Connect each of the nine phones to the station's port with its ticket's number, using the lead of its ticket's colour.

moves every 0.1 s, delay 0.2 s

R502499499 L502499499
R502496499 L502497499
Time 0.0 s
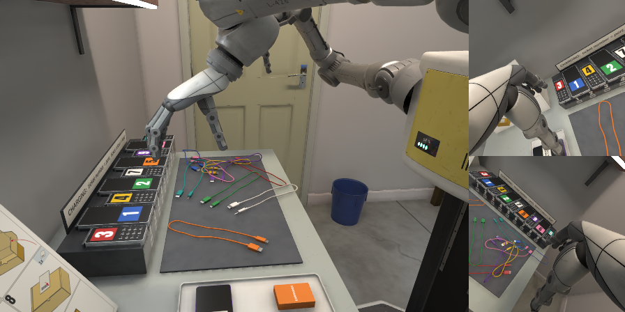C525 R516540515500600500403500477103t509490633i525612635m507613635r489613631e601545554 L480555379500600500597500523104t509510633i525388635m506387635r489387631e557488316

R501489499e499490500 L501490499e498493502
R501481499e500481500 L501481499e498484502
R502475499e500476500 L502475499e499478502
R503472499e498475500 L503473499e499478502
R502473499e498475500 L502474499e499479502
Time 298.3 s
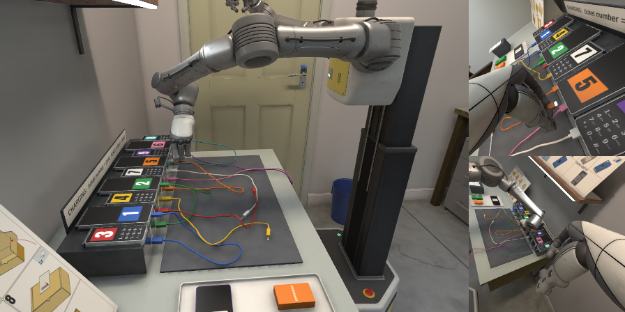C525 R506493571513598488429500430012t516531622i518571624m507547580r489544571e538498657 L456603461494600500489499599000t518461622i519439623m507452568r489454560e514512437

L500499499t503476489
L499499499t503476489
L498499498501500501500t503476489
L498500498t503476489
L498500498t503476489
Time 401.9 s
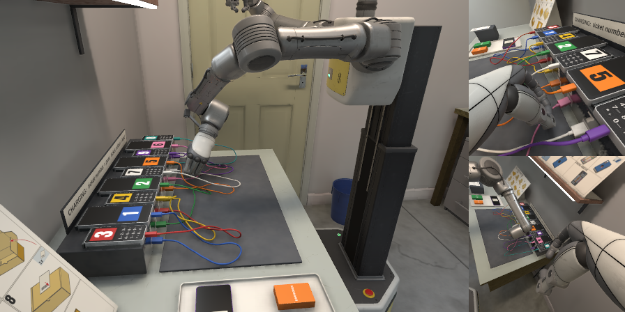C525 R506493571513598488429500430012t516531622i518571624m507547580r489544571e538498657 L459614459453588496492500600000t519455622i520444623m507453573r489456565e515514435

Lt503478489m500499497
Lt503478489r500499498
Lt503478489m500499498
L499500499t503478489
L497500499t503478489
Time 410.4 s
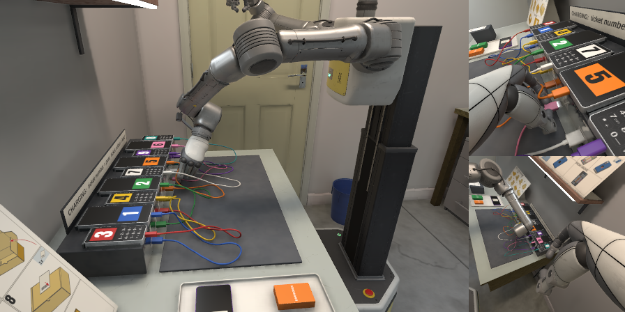C525 R507492571512598488429500430012t516531622i518571624m507547580r489544571e538498657 L457616457459591498493499600002t518462622i520436624m507451568r488453560e515515434

Lt503476489
Lt503476489
Lt503476489
Lt503476489
Lt503476489
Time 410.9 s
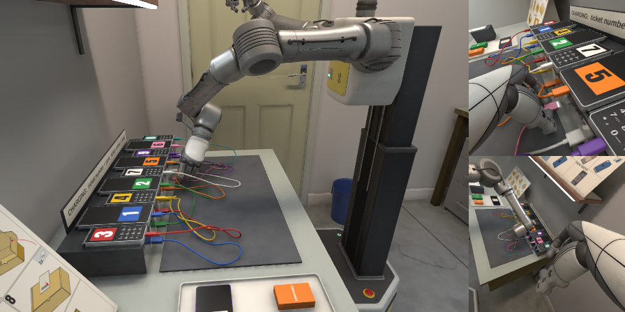C525 R506493571513598488429500430012t516531622i518571624m507547580r489544571e538498657 L457616457459591498493499600002t518462622i520436624m507451568r488453560e515515434

Lt503476489
L500499500500498499500t503476489
L498499500501496497500t503476489
L497500500502495497500t503476489
L497500500t503476489
L498499499t503476489
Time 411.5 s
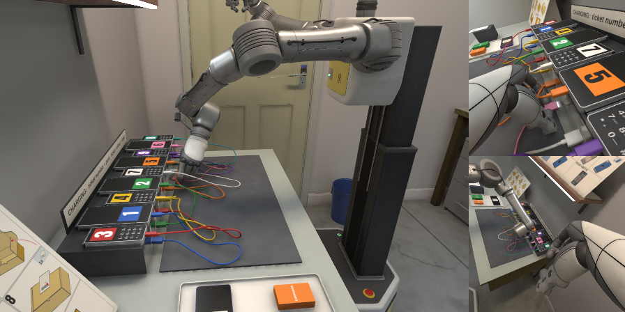C525 R506493571513598488429500430012t516531622i518571624m507547580r489544571e538498657 L456616458461592497490499599002t518462622i520436624m507451568r488453560e515516435

L498499499t503476489
L498499499t503476489
L498499500t503476489
L497499500t503476489
L496499499t503476489
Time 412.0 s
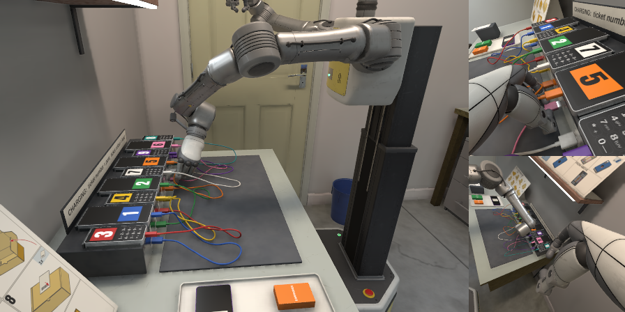C525 R506493571513598488429500430012t516531622i518571624m507547580r489544571e538498657 L454616457462592497487498599002t518462622i520436624m507451568r488453560e515517436

L495499499t503476489
L494500499t503476489
L494500499t503476489
L501500499t503476489
Lt503476489
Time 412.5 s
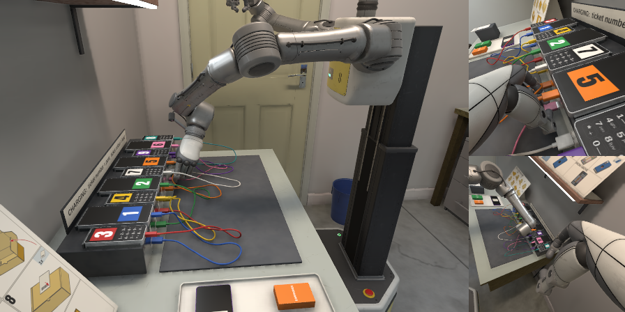C525 R507493571512598488429500430012t516531622i518571624m507547580r489544571e538498657 L453616457462592497487498599002t518462622i520436624m507451568r488453560e515517436

Lt503476489
Lt503476490
Lt503476490
Lt503476489
Lt503476489
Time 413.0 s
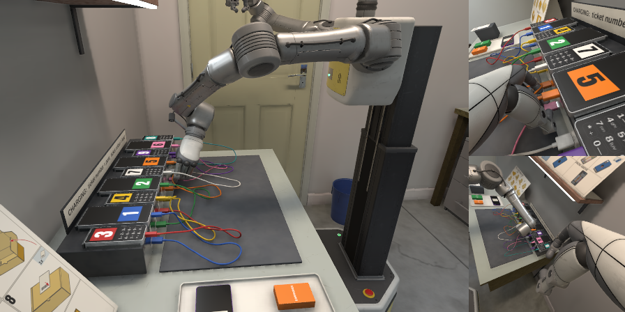C525 R506493571513598488429500430012t516531622i518571624m507547580r489544571e538498657 L453616457462592497487498599002t518462622i520436624m507451568r488453560e515517436

L498500499t503476489
L496499499t503476489
L494499499t503476490
L493499499t503476490
L492500499t503476490
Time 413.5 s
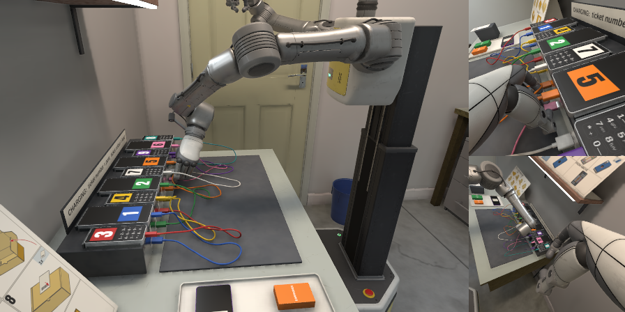C525 R506493571513598488429500430012t516531622i518571624m507547580r489544571e538498657 L453616457462592497487498599002t518462622i520436624m507451568r488453560e515517436

L492500499t503476490
Lt503476490
L496500499t503476490
Lt503476490
Lt503476490
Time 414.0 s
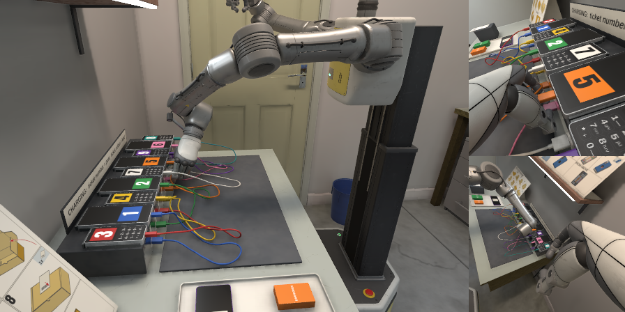C525 R506493571513598488429500430012t516531622i518571624m507547580r489544571e538498657 L452616457462592497487498599002t518462622i520436623m507451568r488453560e514518437

Lt502478491i503521488m500500501
L499500499t501488495i502512493m500501505r501502504
L500500499t499501499i499499499m500502509r501503507
Lt499506500i498494500m500500508r501504508
Lt499506501i498493501m500500508r500501507
